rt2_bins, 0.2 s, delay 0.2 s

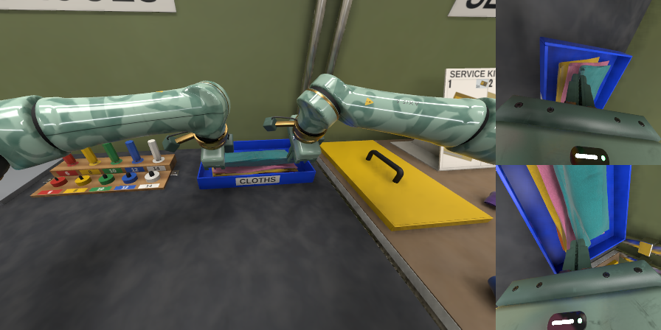R 684 -176 53, 48 -1 -87, 87 0 48, 2. L 683 36 51, 49 0 -87, 87 0 49, 2. Base. Head -6 36. Camera 292 -9 317, 81 -8 -58, -10 -100 0

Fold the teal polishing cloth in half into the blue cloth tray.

0 127 128 128 128 128 128 254 127 128 127 128 128 128 255 128 128 128 128 128
